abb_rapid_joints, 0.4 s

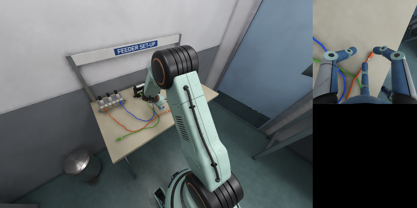R joints 9 30 108 113 -39 41, 486 -232 88, 13 -63 -77, -99 -12 -6, 46, tips 0 -31 146, 27 15 146, -26 15 147. Torso joints 279. Base. Camera 38 163 682, 57 -41 -71, -58 -81 0
MoveAbsJ [9.0,30.4,108.2,113.1,-39.3,41.4], vmax, fine, tool0;
g_MoveTo 46.0;
Set_thumb [0.0,-31.2,146.4];
Set_index [27.2,15.4,146.3];
Set_middle [-26.5,15.4,146.7];
Set_torso [279.2];
Set_base [0.0,0.0,0.0];

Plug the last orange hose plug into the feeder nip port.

MoveAbsJ [10.9,34.9,99.5,135.7,-48.8,29.2], vmax, fine, tool0;
g_MoveTo 45.9;
Set_thumb [0.0,-31.1,146.4];
Set_index [27.4,15.8,146.2];
Set_middle [-26.1,15.6,146.8];
Set_base [0.1,0.0,0.0];
